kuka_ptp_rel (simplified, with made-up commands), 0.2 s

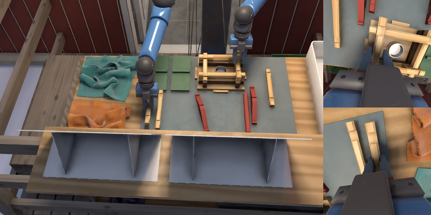R joints 12 22 57 3 -64 -13, 602 -316 51, 26 0 -97, 0 -100 0, 19. L joints -27 -12 112 -6 -87 26, 389 87 132, 25 0 -97, 0 -100 0, 29. Torso joints 845. Base. Camera 1501 -99 1366, -56 -10 -82, -7 99 -7

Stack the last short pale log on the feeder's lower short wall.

R: PTP_REL {A1 -1.46, A2 -3.81, A3 9.84, A4 -0.55, A5 -5.96, A6 1.90}
R: GRIP(0.0)
L: PTP_REL {A1 2.49, A2 0.29, A3 2.83, A4 0.60, A5 -2.85, A6 -2.75}
